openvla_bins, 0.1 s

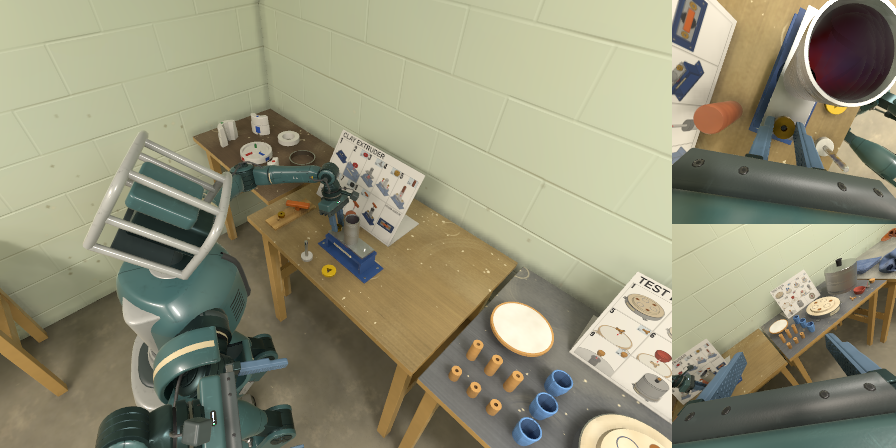R -74 270 540, 90 0 44, 26 80 -53, 110. L 7 6 1307, 15 82 55, -61 51 -61, 28. Base. Camera 1022, 2 -72 -70

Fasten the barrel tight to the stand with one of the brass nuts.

128 128 128 128 128 128 255 128 128 128 134 162 151 55 128 128 128
